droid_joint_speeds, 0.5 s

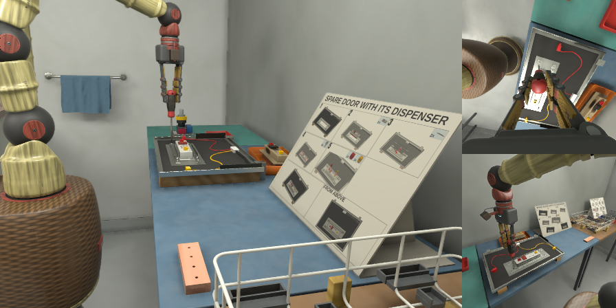R joints -31 -8 21 95 0 72 98, 428 240 185, 0 -1 -100, 92 40 0, 30. Torso joints 80. Camera 431 -1037 301, 17 95 -25, 99 -17 2

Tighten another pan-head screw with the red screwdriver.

[0.00, 0.00, -0.01, -0.01, 0.00, 0.02, 1.48, 1.00, 0.000]
